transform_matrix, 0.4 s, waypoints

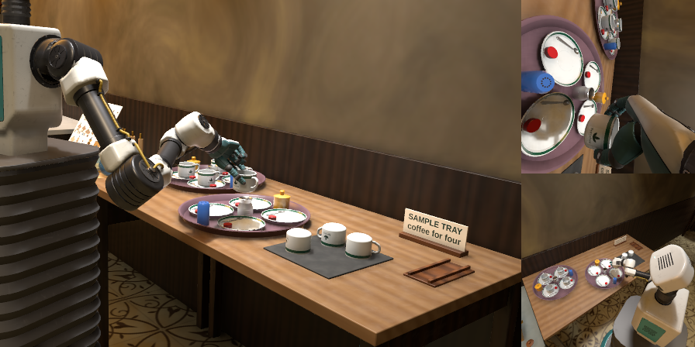R 422 -400 951, 33 -62 -71, 88 47 0, 58, tips 14 10 124, 24 83 125, 6 83 125, -10 43 56, -22 42 51. Base. Camera -922 -1243 1320, 84 49 -22, 51 -86 5
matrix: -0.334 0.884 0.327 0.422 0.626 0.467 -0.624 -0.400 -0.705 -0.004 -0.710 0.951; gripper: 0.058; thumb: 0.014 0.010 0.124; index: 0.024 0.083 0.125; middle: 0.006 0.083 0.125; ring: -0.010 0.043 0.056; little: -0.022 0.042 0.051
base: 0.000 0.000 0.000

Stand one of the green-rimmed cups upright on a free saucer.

matrix: -0.332 0.883 0.331 0.419 0.629 0.469 -0.620 -0.406 -0.703 0.002 -0.711 0.951; gripper: 0.043; thumb: 0.015 0.032 0.122; index: 0.023 0.074 0.125; middle: 0.006 0.071 0.123; ring: -0.010 0.043 0.055; little: -0.021 0.041 0.051
base: 0.000 -0.002 0.001
